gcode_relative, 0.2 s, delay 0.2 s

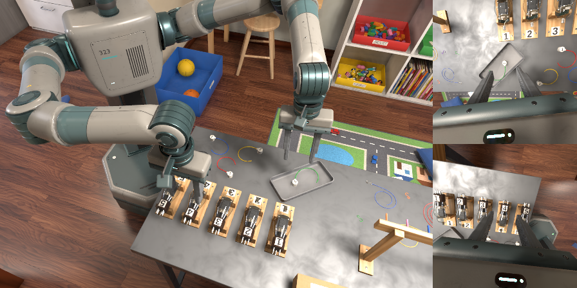R 713 1 175, 0 0 -100, -71 -71 0, 59. L 722 349 139, 14 2 -99, -65 -75 -11, 60. Camera 1064 -78 817, -56 26 -78, 43 90 -1

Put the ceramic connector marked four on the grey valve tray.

M2
